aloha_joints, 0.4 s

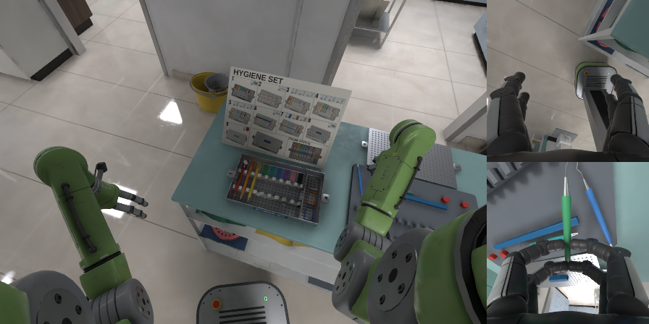R joints 38 9 20 84 127 123 51, 443 -531 939, 8 -27 -96, 71 69 -14, 4, tips 18 -10 131, 18 10 132, -18 6 129, -18 -6 129. L joints 25 -36 75 74 62 -151 128, 381 334 988, 0 0 -100, 0 -100 0, 126, tips 18 74 147, 18 -74 147, -18 -74 147, -18 74 147. Torso joints 806. Base. Head -6 57. Camera 102 -8 1639, 54 -5 -84, -10 -100 0
[0.428, -0.629, 1.318, 1.297, 1.086, -2.628, 2.229, 1.00, 0.018, 0.074, 0.147, 0.018, -0.074, 0.147, -0.018, -0.074, 0.147, -0.018, 0.074, 0.147, 0.658, 0.151, 0.346, 1.473, 2.221, 2.155, 0.897, 0.03, 0.018, -0.010, 0.131, 0.018, 0.010, 0.132, -0.018, 0.006, 0.129, -0.018, -0.006, 0.129, 0.806, 0.000, 0.000, 0.000, -0.099, 1.000]

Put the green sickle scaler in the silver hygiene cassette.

[0.428, -0.628, 1.317, 1.297, 1.086, -2.627, 2.229, 1.00, 0.018, 0.074, 0.147, 0.018, -0.074, 0.147, -0.018, -0.074, 0.147, -0.018, 0.074, 0.147, 0.579, -0.012, 0.416, 1.604, 2.375, 2.134, 0.399, 0.00, 0.018, -0.005, 0.128, 0.018, 0.001, 0.126, -0.018, 0.001, 0.126, -0.018, 0.000, 0.126, 0.806, 0.000, 0.000, 0.000, -0.098, 1.000]
